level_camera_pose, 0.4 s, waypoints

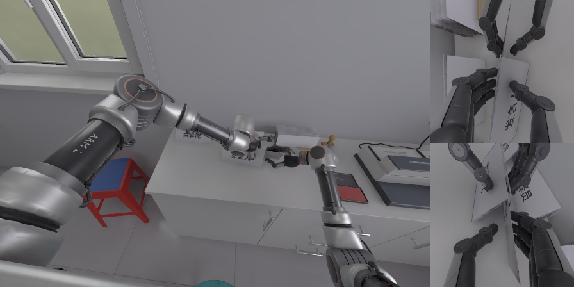R 264 605 509, -68 54 50, 25 -47 85, 14, tips 0 -16 145, 23 16 147, 0 16 147, -23 15 147. L 185 568 515, 38 87 31, -16 39 -91, 21, tips 0 21 144, 23 -16 146, 0 -17 147, -23 -19 147. Base. Camera 645, 0 71 70, 100 0 0
R566651377432554550525453585014t500500500i500500500m500500500r500500500 L546642379538587531484539409021t500500500i500500500m500500500r500500500 B500500500

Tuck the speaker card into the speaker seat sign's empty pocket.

R566651378432554549525454585033t500491500i500507499m500509499r500510500 L547642379538587531485539409006t500490497i500506498m500507497r500508497
